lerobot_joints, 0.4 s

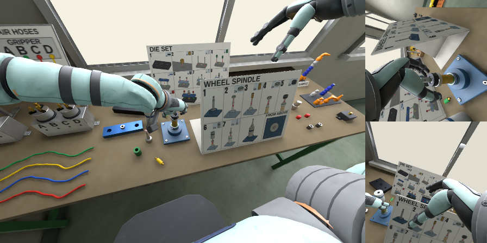R joints 127 119 -77 125 -95 89 -143, 380 -314 385, 12 46 -88, 97 -26 0, 81, tips 13 -10 103, 18 89 104, 3 90 105. L joints 113 33 -93 106 77 -44 30, 456 -116 135, 41 1 -91, -3 100 0, 55, tips 14 0 104, 20 -68 105, 6 -68 106. Torso joints 225. Base. Head -19 44. Camera 149 -28 492, 57 -23 -79, -32 -95 5
{"right_j1.pos": 127.4, "right_j2.pos": 119.0, "right_j3.pos": -77.3, "right_j4.pos": 125.0, "right_j5.pos": -95.4, "right_j6.pos": 88.6, "right_j7.pos": -142.6, "right_grip.pos": 100, "right_thumb_x.pos": 12.7, "right_thumb_y.pos": -10.4, "right_thumb_z.pos": 103.3, "right_index_x.pos": 17.8, "right_index_y.pos": 89.0, "right_index_z.pos": 104.3, "right_middle_x.pos": 3.4, "right_middle_y.pos": 89.6, "right_middle_z.pos": 105.3, "left_j1.pos": 112.5, "left_j2.pos": 33.3, "left_j3.pos": -93.1, "left_j4.pos": 105.9, "left_j5.pos": 77.2, "left_j6.pos": -43.6, "left_j7.pos": 29.6, "left_grip.pos": 68, "left_thumb_x.pos": 14.2, "left_thumb_y.pos": -0.4, "left_thumb_z.pos": 104.2, "left_index_x.pos": 20.0, "left_index_y.pos": -67.7, "left_index_z.pos": 105.2, "left_middle_x.pos": 5.6, "left_middle_y.pos": -68.3, "left_middle_z.pos": 105.6, "t1.pos": 225.0, "forward.pos": 0.0, "left.pos": 0.0, "turn_left.pos": 0.0, "pan.pos": -18.9, "tilt.pos": 43.7}

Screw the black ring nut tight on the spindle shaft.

{"right_j1.pos": 127.3, "right_j2.pos": 118.7, "right_j3.pos": -77.4, "right_j4.pos": 125.0, "right_j5.pos": -95.5, "right_j6.pos": 88.4, "right_j7.pos": -142.4, "right_grip.pos": 100, "right_thumb_x.pos": 12.6, "right_thumb_y.pos": -10.3, "right_thumb_z.pos": 103.3, "right_index_x.pos": 17.8, "right_index_y.pos": 89.0, "right_index_z.pos": 104.3, "right_middle_x.pos": 3.4, "right_middle_y.pos": 89.6, "right_middle_z.pos": 105.3, "left_j1.pos": 114.5, "left_j2.pos": 34.3, "left_j3.pos": -92.4, "left_j4.pos": 105.7, "left_j5.pos": 80.9, "left_j6.pos": -43.7, "left_j7.pos": 27.5, "left_grip.pos": 57, "left_thumb_x.pos": 12.2, "left_thumb_y.pos": -10.4, "left_thumb_z.pos": 104.2, "left_index_x.pos": 20.0, "left_index_y.pos": -68.1, "left_index_z.pos": 105.0, "left_middle_x.pos": 5.6, "left_middle_y.pos": -68.6, "left_middle_z.pos": 105.6, "t1.pos": 225.2, "forward.pos": -0.5, "left.pos": -0.5, "turn_left.pos": 0.0, "pan.pos": -18.9, "tilt.pos": 43.7}
